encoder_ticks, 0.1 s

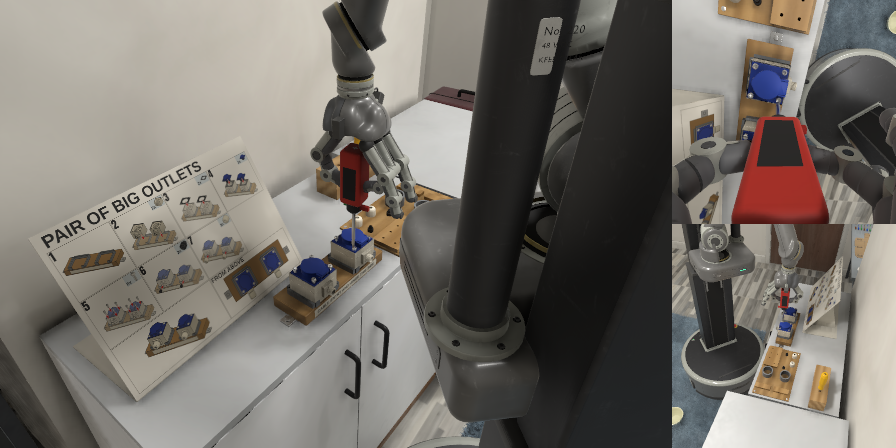R joints -73 20 -46 131 13 44 124, 401 226 224, -4 -2 -100, -60 -80 4, 35, tips 0 -35 157, 30 95 177, 0 24 158, -30 95 176. Torso joints 779. Base. Camera -335 336 674, 81 -8 -58, -10 -99 -1
1218,2280,1529,3539,2200,2553,3459,35,0,-35,157,30,95,177,0,24,158,-30,95,176,779,0,0,2048

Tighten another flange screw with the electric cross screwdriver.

1206,2284,1512,3501,2180,2602,3495,20,0,-15,149,30,94,177,0,-5,141,-30,94,176,779,0,0,2048
